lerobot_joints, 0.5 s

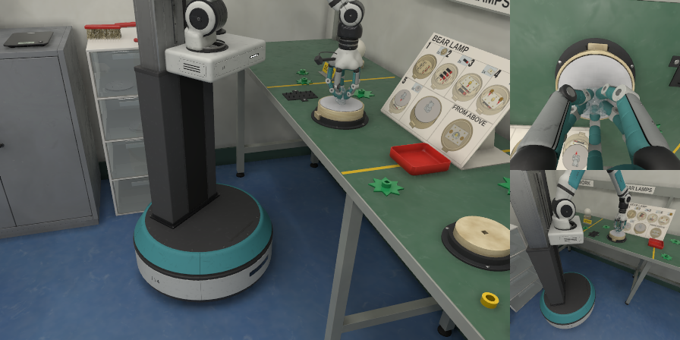R joints -18 22 115 0 42 -72, 511 143 887, 0 0 -100, 1 100 0, 16, tips 0 -16 146, 16 -7 146, 8 15 147, -9 12 146, -17 -5 147. Torso joints 631. Base. Camera 1034 -1137 1387, -48 71 -51, 82 57 2
{"j1.pos": -17.5, "j2.pos": 22.5, "j3.pos": 115.0, "j4.pos": -0.3, "j5.pos": 42.4, "j6.pos": -71.5, "grip.pos": 10, "thumb_x.pos": 0.0, "thumb_y.pos": -16.3, "thumb_z.pos": 146.3, "index_x.pos": 16.1, "index_y.pos": -6.6, "index_z.pos": 146.3, "middle_x.pos": 7.5, "middle_y.pos": 14.6, "middle_z.pos": 146.6, "ring_x.pos": -9.1, "ring_y.pos": 12.2, "ring_z.pos": 146.4, "little_x.pos": -17.0, "little_y.pos": -4.5, "little_z.pos": 147.2, "t1.pos": 630.8, "forward.pos": 0.0, "left.pos": 0.0, "turn_left.pos": 0.0}

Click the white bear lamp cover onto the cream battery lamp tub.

{"j1.pos": -17.4, "j2.pos": 21.5, "j3.pos": 115.1, "j4.pos": 0.3, "j5.pos": 43.3, "j6.pos": -72.2, "grip.pos": 1, "thumb_x.pos": 0.0, "thumb_y.pos": -3.5, "thumb_z.pos": 139.5, "index_x.pos": -1.4, "index_y.pos": 0.8, "index_z.pos": 135.7, "middle_x.pos": -2.0, "middle_y.pos": -3.1, "middle_z.pos": 135.1, "ring_x.pos": 1.8, "ring_y.pos": -2.8, "ring_z.pos": 135.6, "little_x.pos": 3.3, "little_y.pos": 1.4, "little_z.pos": 135.3, "t1.pos": 630.4, "forward.pos": 0.1, "left.pos": 0.0, "turn_left.pos": 0.0}
